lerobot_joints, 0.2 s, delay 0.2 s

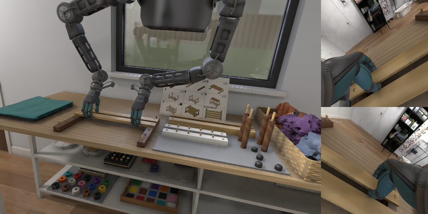R joints -7 75 -88 105 -63 -50 141, 106 -395 40, 1 1 -100, 100 -1 1, 40, tips 15 20 124, 21 75 125, 4 75 125, -12 75 122. L joints -8 -2 -87 75 -47 -78 97, 109 -145 41, 1 0 -100, -100 1 -1, 41, tips 15 -19 124, 21 -75 125, 4 -76 125, -13 -76 122. Torso joints 652. Base. Camera 989 140 426, -94 -17 -31, -20 98 8
{"right_j1.pos": -6.7, "right_j2.pos": 75.5, "right_j3.pos": -88.5, "right_j4.pos": 104.6, "right_j5.pos": -62.5, "right_j6.pos": -49.8, "right_j7.pos": 141.4, "right_grip.pos": 42, "right_thumb_x.pos": 14.8, "right_thumb_y.pos": 19.6, "right_thumb_z.pos": 124.3, "right_index_x.pos": 20.7, "right_index_y.pos": 74.5, "right_index_z.pos": 125.2, "right_middle_x.pos": 4.1, "right_middle_y.pos": 75.0, "right_middle_z.pos": 125.2, "right_ring_x.pos": -12.3, "right_ring_y.pos": 75.5, "right_ring_z.pos": 121.6, "left_j1.pos": -7.8, "left_j2.pos": -1.8, "left_j3.pos": -86.7, "left_j4.pos": 75.3, "left_j5.pos": -46.7, "left_j6.pos": -78.0, "left_j7.pos": 96.6, "left_grip.pos": 43, "left_thumb_x.pos": 14.6, "left_thumb_y.pos": -19.0, "left_thumb_z.pos": 124.4, "left_index_x.pos": 21.3, "left_index_y.pos": -75.3, "left_index_z.pos": 125.1, "left_middle_x.pos": 4.4, "left_middle_y.pos": -75.7, "left_middle_z.pos": 125.2, "left_ring_x.pos": -12.7, "left_ring_y.pos": -75.7, "left_ring_z.pos": 121.7, "t1.pos": 651.8, "forward.pos": 0.0, "left.pos": 0.0, "turn_left.pos": 0.0}

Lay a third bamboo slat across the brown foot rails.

{"right_j1.pos": -7.4, "right_j2.pos": 77.1, "right_j3.pos": -88.5, "right_j4.pos": 110.3, "right_j5.pos": -60.3, "right_j6.pos": -52.3, "right_j7.pos": 137.3, "right_grip.pos": 45, "right_thumb_x.pos": 14.8, "right_thumb_y.pos": 18.1, "right_thumb_z.pos": 124.3, "right_index_x.pos": 20.6, "right_index_y.pos": 75.0, "right_index_z.pos": 125.2, "right_middle_x.pos": 4.1, "right_middle_y.pos": 75.3, "right_middle_z.pos": 125.2, "right_ring_x.pos": -12.3, "right_ring_y.pos": 76.3, "right_ring_z.pos": 121.5, "left_j1.pos": -8.8, "left_j2.pos": 2.4, "left_j3.pos": -86.7, "left_j4.pos": 83.0, "left_j5.pos": -46.9, "left_j6.pos": -80.6, "left_j7.pos": 94.2, "left_grip.pos": 44, "left_thumb_x.pos": 14.7, "left_thumb_y.pos": -18.2, "left_thumb_z.pos": 124.4, "left_index_x.pos": 21.3, "left_index_y.pos": -75.0, "left_index_z.pos": 125.2, "left_middle_x.pos": 4.4, "left_middle_y.pos": -75.3, "left_middle_z.pos": 125.1, "left_ring_x.pos": -12.7, "left_ring_y.pos": -76.4, "left_ring_z.pos": 121.7, "t1.pos": 651.8, "forward.pos": 0.0, "left.pos": -0.1, "turn_left.pos": 0.0}
